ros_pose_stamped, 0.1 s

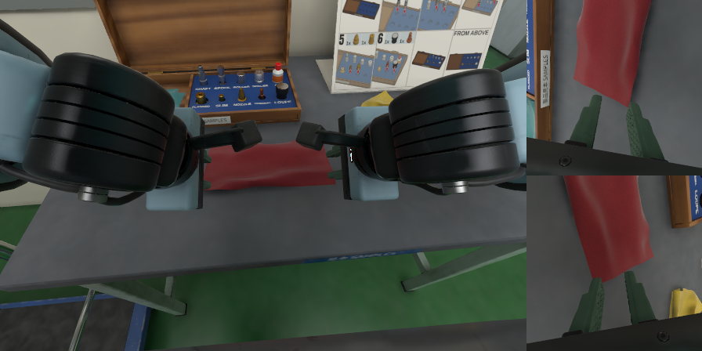R 464 -144 64, 55 5 -83, 83 0 55, 25. L 454 76 75, 51 -6 -86, -86 6 -51, 30. Base. Head -4 53. Camera 231 -5 354, 60 -4 -80, -7 -100 0
right_pose: {position: {x: 0.4640, y: -0.1440, z: 0.0641}, orientation: {x: 0.673, y: 0.680, z: 0.221, w: 0.188}}
right_gripper: {position: 0.0251}
left_pose: {position: {x: 0.4538, y: 0.0755, z: 0.0754}, orientation: {x: -0.657, y: 0.706, z: -0.202, w: 0.171}}
left_gripper: {position: 0.0302}
base: {forward: 0.0000, left: 0.0000, turn_left: 0.000}
head: {pan: -0.069, tilt: 0.926}

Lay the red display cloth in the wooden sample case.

right_pose: {position: {x: 0.4608, y: -0.1507, z: 0.0792}, orientation: {x: 0.675, y: 0.683, z: 0.210, w: 0.181}}
right_gripper: {position: 0.0249}
left_pose: {position: {x: 0.4575, y: 0.0724, z: 0.0839}, orientation: {x: -0.626, y: 0.748, z: -0.165, w: 0.148}}
left_gripper: {position: 0.0342}
base: {forward: 0.0002, left: 0.0000, turn_left: 0.000}
